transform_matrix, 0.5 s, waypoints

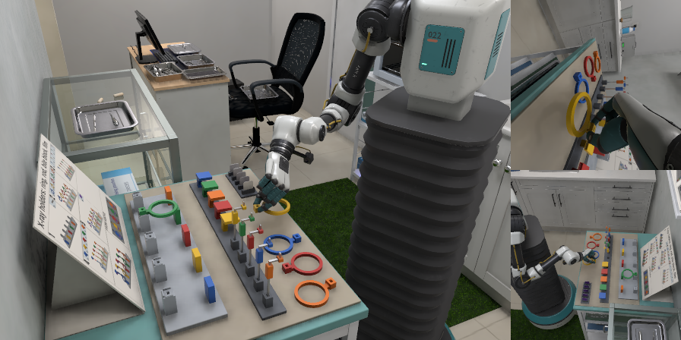R 409 -270 75, 57 -36 -74, 55 83 3, 6, tips 15 31 124, 16 59 125, 7 45 63, -10 43 56, -22 42 51. Base. Camera 1153 293 686, -69 -54 -48, -61 79 -1
matrix: -0.606 0.550 0.575 0.409 0.420 0.835 -0.355 -0.270 -0.675 0.026 -0.737 0.075; gripper: 0.006; thumb: 0.015 0.031 0.124; index: 0.016 0.059 0.125; middle: 0.007 0.045 0.063; ring: -0.010 0.043 0.056; little: -0.022 0.042 0.051
base: 0.000 0.000 0.000

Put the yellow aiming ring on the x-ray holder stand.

matrix: -0.491 0.752 0.440 0.447 0.583 0.659 -0.476 -0.310 -0.648 0.023 -0.761 0.119; gripper: 0.000; thumb: 0.017 0.046 0.120; index: 0.018 0.045 0.120; ring: -0.010 0.044 0.055; little: -0.021 0.042 0.052
